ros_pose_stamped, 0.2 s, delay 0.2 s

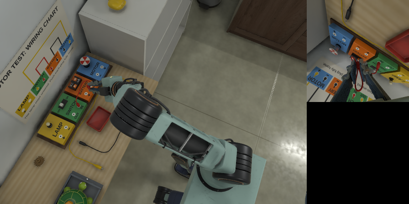R 614 -133 113, 75 -5 -66, -47 67 -57, 12. Base. Camera 237 204 1140, 10 -35 -93, -91 -40 5
pose: {position: {x: 0.6136, y: -0.1335, z: 0.1126}, orientation: {x: -0.359, y: 0.838, z: -0.185, w: 0.368}}
gripper: {position: 0.0120}
base: {forward: 0.0000, left: 0.0000, turn_left: 0.000}

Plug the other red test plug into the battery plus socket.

pose: {position: {x: 0.6282, y: -0.1192, z: 0.0952}, orientation: {x: -0.088, y: 0.928, z: -0.050, w: 0.360}}
gripper: {position: 0.0000}
base: {forward: 0.0000, left: 0.0002, turn_left: 0.000}
